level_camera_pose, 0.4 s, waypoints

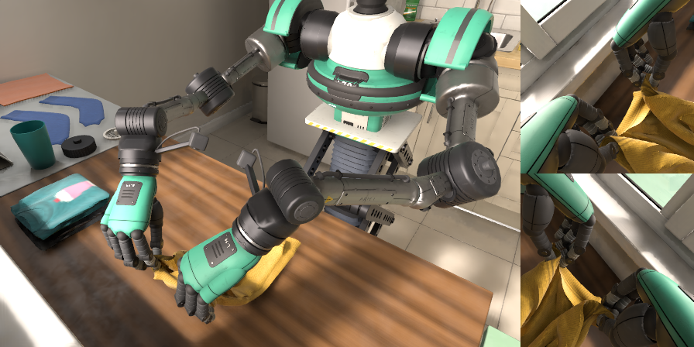R -175 434 377, 12 99 -6, -20 -3 -98, 0, tips 17 44 122, 22 58 126, 4 56 125, -13 51 121, -28 53 110. L -79 435 309, -9 99 11, 91 4 41, 1, tips 17 -43 122, 23 -58 125, 4 -58 125, -13 -52 122, -27 -55 109. Base. Camera 563, 0 58 82, 100 0 0
R456608344512599494480497402000t500500500i500500500m500500500r500500500l500500500 L480609327491599511591504541001t500500500i500500500m500500500r500500500l500500500 B500500500

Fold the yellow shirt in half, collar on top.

R455603342512599492480495402000t502523488i498482493m500492496 L479603325490599511591505541000t502477489i498517493m501508497
